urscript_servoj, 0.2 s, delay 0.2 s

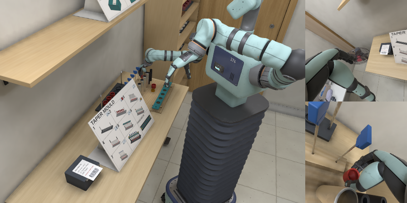R joints -28 33 34 97 49 -86 71, 155 -635 63, -5 18 -98, 27 -94 -19, 27, tips 12 18 105, 18 57 106, 4 58 105. L joints 123 64 -86 108 122 -96 100, 439 113 551, 0 0 -100, -100 0 0, 81, tips 13 10 103, 18 -89 104, 3 -90 105. Torso joints 430. Base. Camera 949 743 1067, -43 -67 -61, -86 51 5
servoj([-0.4831, 0.5844, 0.5944, 1.6985, 0.8605, -1.4925, 1.2305]) # right
rq_move(171) # right
set_thumb([0.012, 0.018, 0.105]) # right
set_index([0.018, 0.057, 0.106]) # right
set_middle([0.004, 0.058, 0.105]) # right
servoj([2.1421, 1.1138, -1.4933, 1.8923, 2.1262, -1.6671, 1.7536]) # left
rq_move(0) # left
set_thumb([0.013, 0.010, 0.103]) # left
set_index([0.018, -0.089, 0.104]) # left
set_middle([0.003, -0.090, 0.105]) # left
set_torso([0.430])
set_base([0.000, 0.000, 0.0000])

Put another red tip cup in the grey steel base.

servoj([-0.4995, 0.6237, 0.6482, 1.7764, 0.9606, -1.6151, 1.2801]) # right
rq_move(218) # right
set_thumb([0.014, 0.031, 0.102]) # right
set_index([0.018, 0.049, 0.104]) # right
set_middle([0.004, 0.054, 0.104]) # right
set_base([0.000, 0.000, 0.0002])
